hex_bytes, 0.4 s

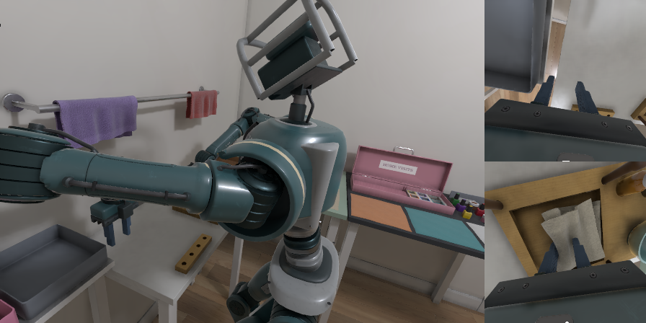R -106 541 921, 2 97 25, 37 -24 90, 28. L -301 469 551, 0 100 1, 38 -1 93, 42. Base. Camera 586, 4 36 93, 99 -10 0

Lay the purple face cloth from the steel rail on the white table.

8007987BA8ED8048118C08008008008008008009E6800800800
